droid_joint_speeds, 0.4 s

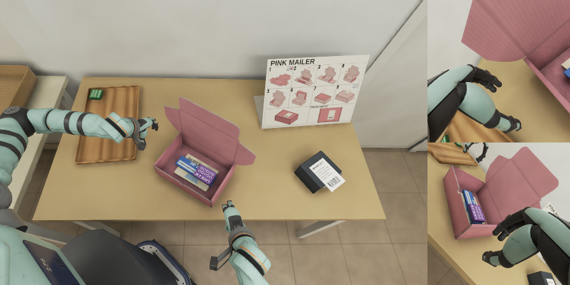R joints 31 55 -30 125 77 -67 26, 435 -136 163, 13 16 -98, 63 75 20, 30, tips 12 18 105, 18 61 105, 4 61 105. L joints 39 64 -41 122 66 -102 107, 472 273 135, 0 0 -100, -95 -30 0, 61, tips 12 -3 105, 18 -76 106, 3 -76 105. Torso joints 282. Base. Camera 273 -190 897, 39 31 -87, 67 -74 4

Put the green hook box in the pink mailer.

[0.00, 0.00, 0.00, 0.00, 0.00, 0.00, 0.00, 0.62, 0.000, 0.000, 0.000, 0.000, 0.000, 0.000, 0.000, 0.000, 0.000, -0.52, 0.60, 0.32, -0.11, -0.11, 0.80, -0.44, 0.24, 0.000, 0.000, 0.000, 0.000, 0.000, 0.000, 0.000, 0.000, 0.000, 0.000, 0.000, 0.000, 0.000]
